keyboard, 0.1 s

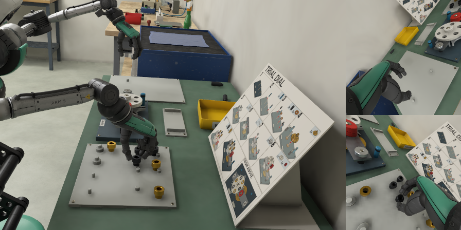R -55 472 805, -1 100 1, 85 0 53, 26, tips 15 26 125, 24 66 126, 6 67 126, -10 40 66, -21 39 60. L -155 368 1438, 1 100 0, -93 0 37, 45, tips 15 -16 124, 24 -76 125, 6 -76 125, -10 -41 66, -21 -39 60. Base. Camera 505, 3 40 92, 100 -9 0

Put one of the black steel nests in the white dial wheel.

R> f3 x10 thumb 0 1 0 index 0 -2 0 middle 0 -1 0
